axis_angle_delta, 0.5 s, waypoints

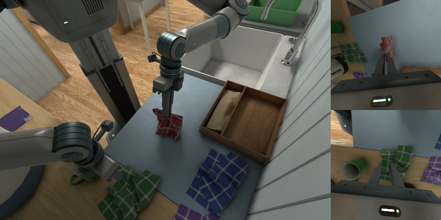R 542 -188 104, -1 0 -100, 92 38 -1, 31. L 457 90 135, 11 -26 -96, -37 88 -28, 9. Base. Camera 802 -78 669, -54 25 -81, 55 83 -11

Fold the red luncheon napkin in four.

right position: -2.5 5.0 -0.5; rotation: 0.77 0.55 -0.32 0.1
left position: -2.2 5.2 -4.3; rotation: -0.92 -0.39 0.00 8.8; gripper: 0.5
base: 0.0 0.0 0.0
